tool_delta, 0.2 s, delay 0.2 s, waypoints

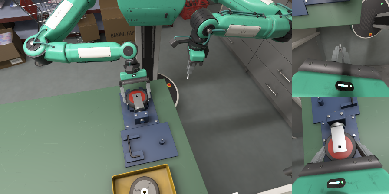R -37 630 465, 14 82 -56, -98 1 -22, 101. L 188 516 529, 0 100 1, 4 -1 100, 12. Base. Camera 673, 0 80 60, 100 -1 0

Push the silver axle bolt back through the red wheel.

R504499503499500499490 L499500500499499500488 B500500499
